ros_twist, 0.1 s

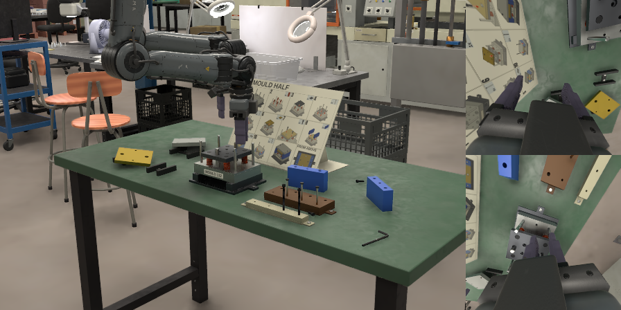R 295 -84 157, 0 1 -100, -31 -95 -1, 24. L 300 200 170, 0 0 -100, -94 -34 1, 80. Base. Camera 116 -1790 622, 9 95 -29, 100 -9 -2

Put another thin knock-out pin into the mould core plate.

right_twist: {linear: {x: 0.137, y: -0.186, z: -0.064}, angular: {x: 0.00, y: 0.00, z: 0.00}}
right_gripper: {position: 0.024}
left_twist: {linear: {x: 0.000, y: 0.000, z: 0.000}, angular: {x: 0.00, y: 0.00, z: 0.00}}
left_gripper: {position: 0.080}
cmd_vel: {linear: {x: 0.000, y: 0.000}, angular: {z: 0.00}}
